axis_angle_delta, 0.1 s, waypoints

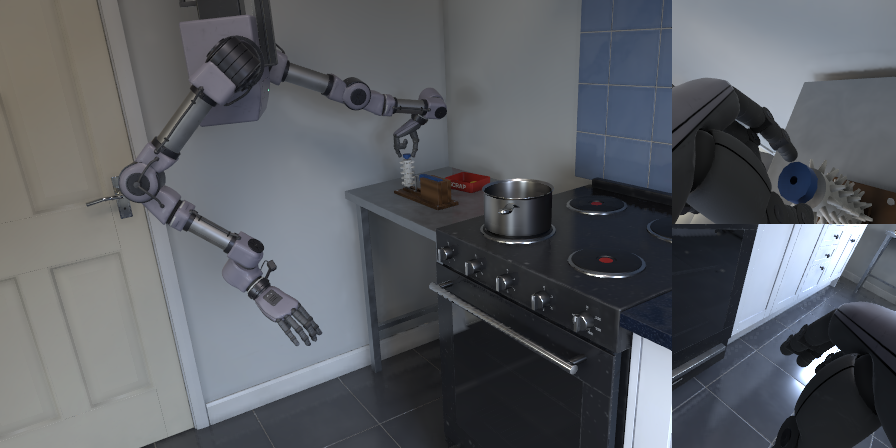R 116 -286 757, 31 9 -95, 66 -74 15, 96, tips 15 -12 123, 26 105 124, 5 106 125, -16 106 122, -40 102 103. L 517 501 1005, 0 0 -100, 94 -33 0, 22, tips 15 -21 124, 23 -72 126, 5 -43 74, -11 -40 66, -27 -38 59. Camera 246 -1554 1476, -1 94 -33, 99 -3 -10

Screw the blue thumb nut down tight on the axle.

right position: 0.1 0.0 0.0
left position: 0.0 0.1 0.1; rotation: -0.09 0.10 -0.99 0.5; gripper: 1.4; thumb: 0.0 -0.4 0.0; index: 0.0 0.7 -0.1; middle: 0.0 0.0 0.0; ring: 0.0 0.0 0.0; little: 0.0 -0.1 -0.1
